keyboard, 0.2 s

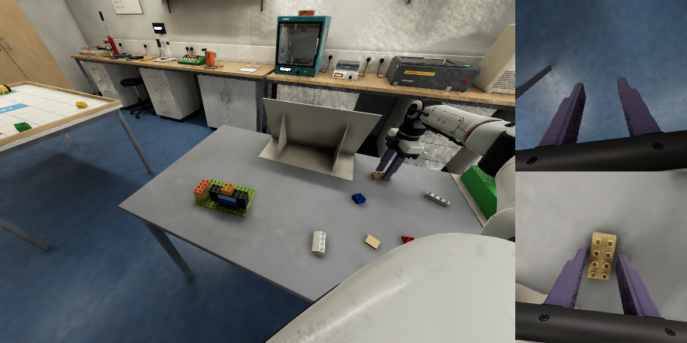R 510 464 521, 0 100 0, -11 0 -99, 42. L -590 374 -3, 0 100 0, -62 0 -79, 45. Base. Head -30 41. Camera 496, 0 66 75, 100 0 0

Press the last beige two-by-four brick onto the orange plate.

R> x42
